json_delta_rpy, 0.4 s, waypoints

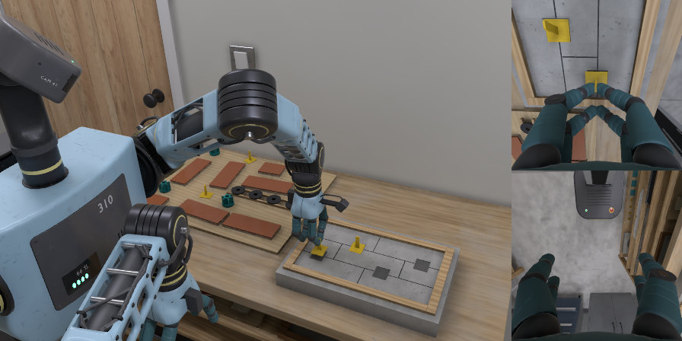R 284 -21 211, 0 0 -100, 0 100 0, 112, tips 19 -66 131, 19 66 131, -19 66 131, -19 -66 131. L 309 433 89, 2 3 -100, 0 -100 -3, 0, tips 19 5 130, 19 -8 131, -19 -5 130, -19 6 130. Base. Camera 676 -406 832, -44 73 -52, 88 47 -7

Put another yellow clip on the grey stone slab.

{"right": {"position": {"x": -0.4, "y": 0.0, "z": 0.3}}, "left": {"position": {"x": -3.1, "y": -2.0, "z": -12.8}, "rotation": {"roll": 3.7, "pitch": -3.9, "yaw": -0.1}, "thumb": {"thumb_x": 0.0, "thumb_y": -9.3, "thumb_z": -4.4}, "index": {"index_x": 0.0, "index_y": 16.5, "index_z": -8.3}, "middle": {"middle_x": 0.0, "middle_y": 13.2, "middle_z": -6.9}, "ring": {"ring_x": 0.0, "ring_y": -13.9, "ring_z": -7.2}}, "base": {"forward": 0.0, "left": 0.1, "turn_left": -0.1}}
